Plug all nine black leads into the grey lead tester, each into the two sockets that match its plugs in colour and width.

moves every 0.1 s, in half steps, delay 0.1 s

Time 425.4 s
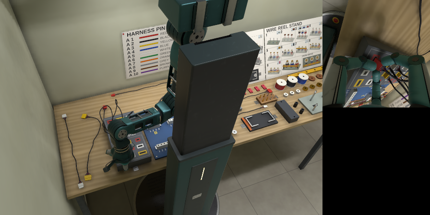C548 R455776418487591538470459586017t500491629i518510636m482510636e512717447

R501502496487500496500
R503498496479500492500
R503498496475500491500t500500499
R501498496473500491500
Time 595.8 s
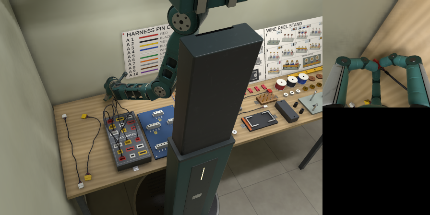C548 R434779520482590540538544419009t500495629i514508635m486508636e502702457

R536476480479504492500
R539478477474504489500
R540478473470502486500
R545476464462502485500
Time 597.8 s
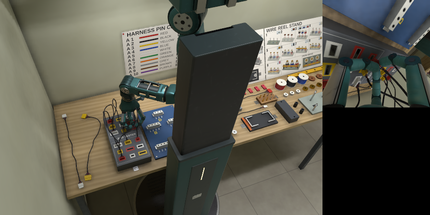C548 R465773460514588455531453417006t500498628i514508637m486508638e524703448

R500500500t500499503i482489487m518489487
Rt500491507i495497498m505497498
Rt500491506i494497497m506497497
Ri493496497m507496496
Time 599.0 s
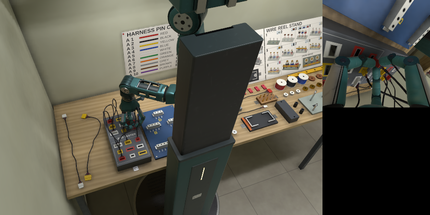C548 R465774460515588454531452418012t500489636i513508639m486508639e523703448

R497510506i487493490m514492490
R499508506502500500500i486492490m515491489
R499506504510500502500t500499501i486492489m516491488
R499506504513500504500i485491489
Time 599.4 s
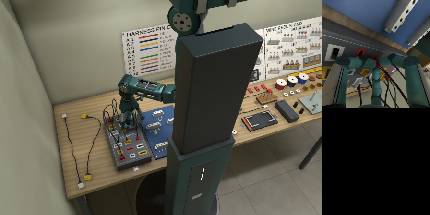C548 R465775461516586451532449420011t500490635i513508639m486508639e521703449

R499506504515500505500i485491488m517490487
R502504502515502505500i484491487m518490486
R502504500517502505500i483490487m518489485
R500504500513500504500i483490486m519489484
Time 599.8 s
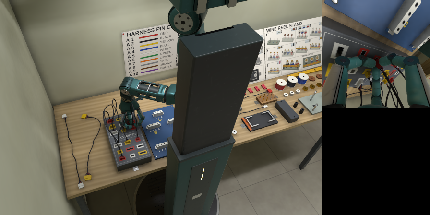C548 R465775462512591461533459415012t500489637i513508639m486508639e524703448

Ri482490486m520489484
Ri482489485m520488483
Ri481489484m521488482
Rm521488481
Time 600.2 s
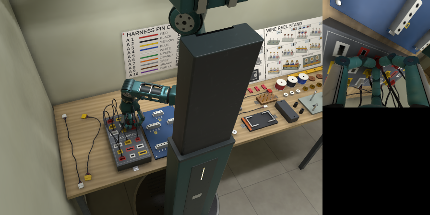C548 R464775462510593466534464413012t500489637i513508639m486508639e526703447

R502502500504500501500i480488483m522487480
R502498500510500502500i479488482
R500496498514500503500m523487479
R500494498514500503500i478488481m524486478
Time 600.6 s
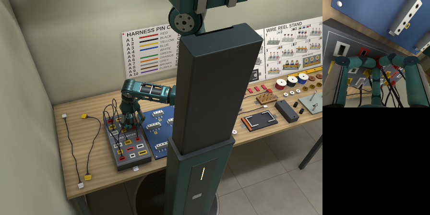C548 R465775462510594468534467412012t500489637i513508639m486508639e528703447

R500496498511500504500i478487480m524486477
R500498498509498504500i477487479m525486476
R500498498508498501500m525485475
R498498500i476486478m526485474
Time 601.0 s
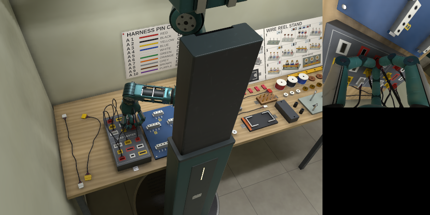C548 R465774462507597477535476410012t500489637i513508639m486508639e531702448

Ri476486477
Ri475486476m526485473
hold
Ri475485475m526485472
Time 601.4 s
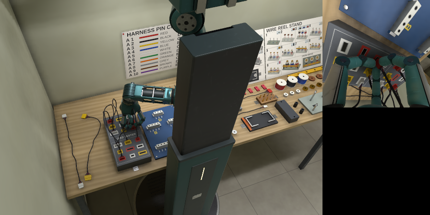C548 R464774462507597478535477409012t500489637i514508639m486508639e531702448

Ri474485474
R500502500
R500504500500500498500
R500506498i474485473
R500510498
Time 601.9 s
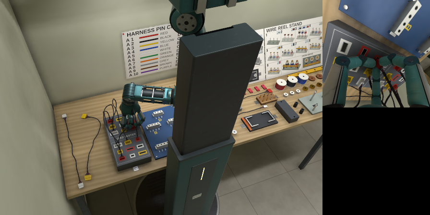C548 R464774462508597478535477409012t500489637i513508639m486508639e530702448

R500510500
R500508502i474485472m526485472
R497508504
R497508506
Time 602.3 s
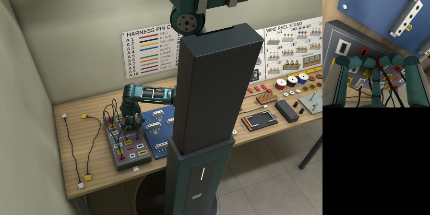C548 R465775462508597478535477409012t500489637i514508638m486508638e530702448

R497508508
hold
hold
hold
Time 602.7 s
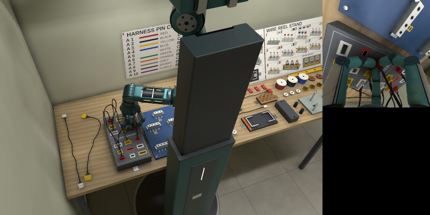C548 R465776463508597478535477409012t500489637i514508638m486508638e530703448

hold
hold
hold
hold
hold
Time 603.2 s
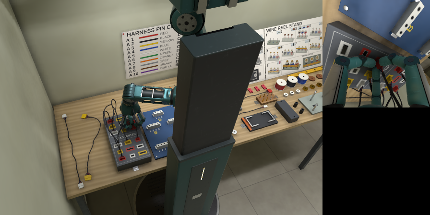C548 R465776463508597478535477409012t500489637i514508638m486508638e530703448

R498508502500500500500
R500510500498498500500
R500512500
R500516500
R500516500
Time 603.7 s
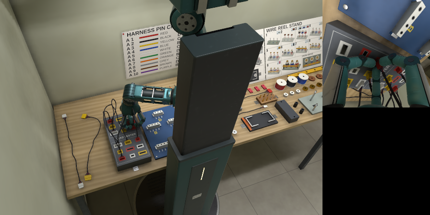C548 R464776462508597477536476410012t500489637i514508638m486508638e530703448

R500518500
R500518500
R500518500m526485474
R500518500
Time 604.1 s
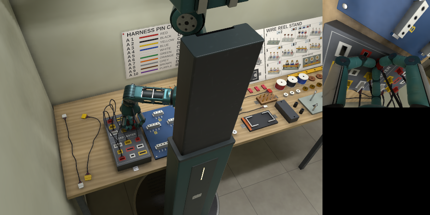C548 R464777462508597477536476410012t500490636i514508637m486508637e529703448

R500518500
Ri473485474m526485475
hold
Rt500498502
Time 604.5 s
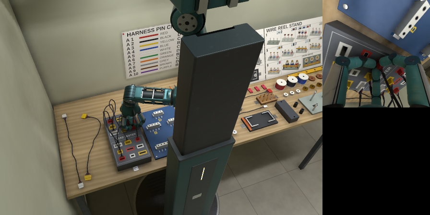C548 R464777463507597478536477410012t500490635i514508637m486508637e529703448

hold
Rt500493502i477487476m522487477
R500516498500500498500t500485503i482489478m518490479
R500516500502500498500t500481504i484491479m515491480
R500514500506500499500t500479505i485491480m514492480
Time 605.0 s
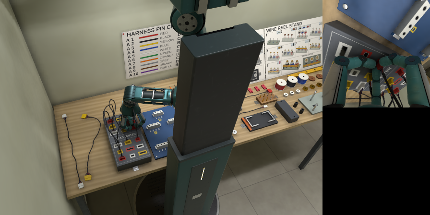C548 R464778462507597479536478410013t500489633i514508636m486508636e530703448

R500512500508500499500t500479506i486492482m513492482
R500510500506500501500t500482506i486492484m512493485
R500508502506500501500t500484507i487492486m512493487
R500508502t500486509i488493488m511494489
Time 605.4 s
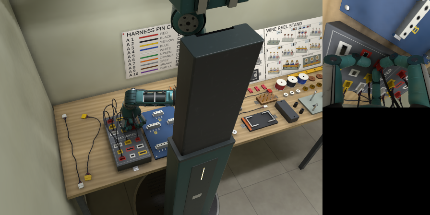C548 R464778462504599486537485408021t500477632i515509633m486508632e532702449

Ri488493489m510494490
Rt500489510i489494490m510494492
Ri489494491m509495493
Rt500490510i490494492m508495494
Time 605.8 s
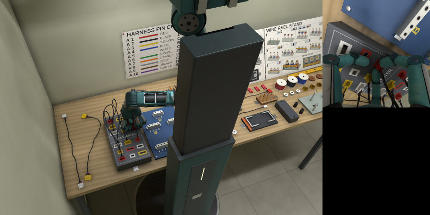C548 R464778462504599488537488408023t500475633i515509632m486508631e532702449

Rt500490510i491495493m507496495
Rt500490510i492495494m506496496
Rt500491510i493496495m505497497
Ri493496496m505497498
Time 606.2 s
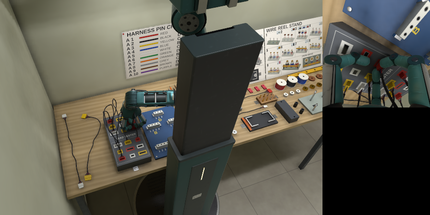C548 R464778463503599489537488408022t500476635i515509632m485508632e532702449

Rt500491509i494497497m504498499
Rt500491509i495497498m503498499
Ri496498499m502499500
Rt500491508i497498499m501500500
Rt500491508i498499499m500500501
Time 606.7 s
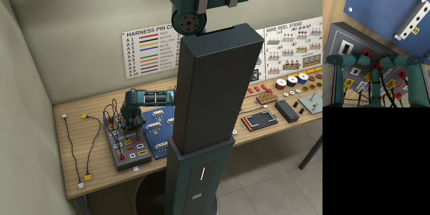C548 R464777463503599489537488408022t500477637i515508633m485509634e532702449

Ri499500500m499501501
Ri500500501m498501501
Ri501501501m497502501
Ri502501501m497502501
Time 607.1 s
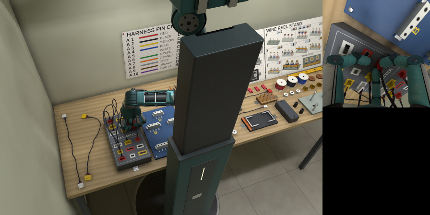C548 R464777463503599488537488408022t500478637i515509634m484509635e532702449

R503510496494500497500i504502502m497502502
R503486496485500493500i504502502
R500462502477498492500m498501501
R490462523t500495503
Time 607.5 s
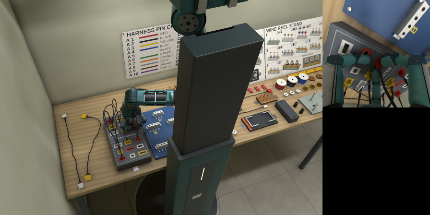C548 R465776462505599485536484408030t500474641i518510636m481511636e532702449

R484474542494500497500t500505495
R487480561t500508493
R492480576t500507494
R507478585
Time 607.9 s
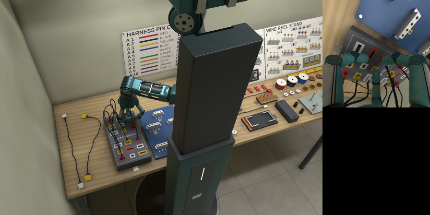C548 R462769471508597478536476410031t500474640i519511636m480512637e526703447

R520480581
R518488548
R507496516
R502500500
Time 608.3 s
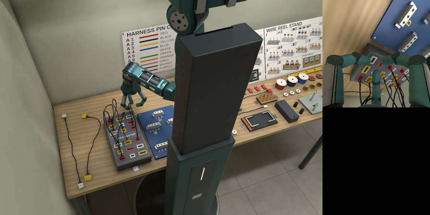C548 R465765486508597477536476410029t500477637i519511636m480512637e522703447

hold
Rt500498499i502501500m499501499
R509500506500512500500t500493499i507504500m494503499
R522498512498526498500t500494500m494503500
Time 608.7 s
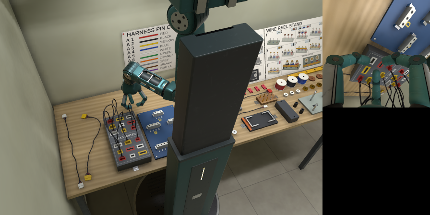C548 R465765486508597478536476410030t500477637i520511636m480512637e522703447

R537496519498542498500
R547496523499554496500
R553496524499558494500
R553494524501560494500
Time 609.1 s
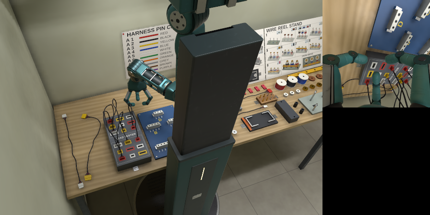C548 R472764490502597475508475404043t500471637i526515636m474515636e523703445

R553494524503560496500
R551494524503560494500
R551496522503560494500
R551494522505560495500
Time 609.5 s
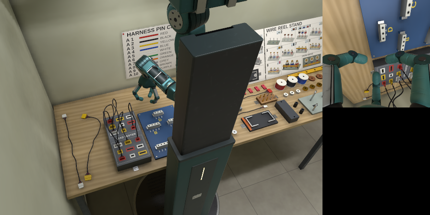C548 R483763495494597477464476410043t500470637i526515636m474515636e524703443

R551494520507558495500
R551496520507558495500
R549496519507560495500
R549494519509560494500
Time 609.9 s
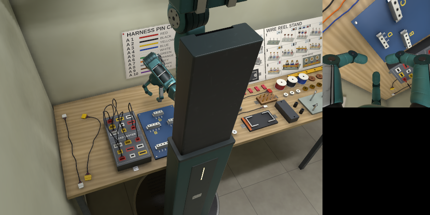C548 R494762499488598485427481434043t500471637i526515636m474515636e523703440

R552494518509558494500
R552496516509558496500
R552496516511560494500
R552496514513560494500
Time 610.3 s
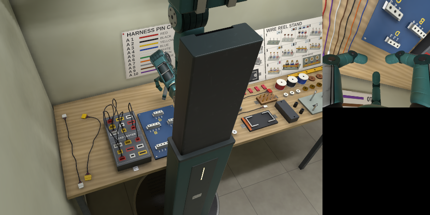C548 R506761504487599498405486472043t500471637i526515636m474515636e522703439

R552496514513558494500
R553498512513558494500
R553498510515558495500
R553500508515558495500
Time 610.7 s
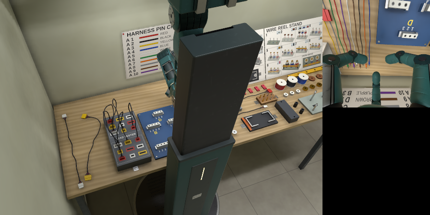C548 R517760507492599513402491516043t500471637i526515636m474515636e520703439

R552500505516556493500
R552502503518556493500
R555504500520558493500
R553506498518558493500
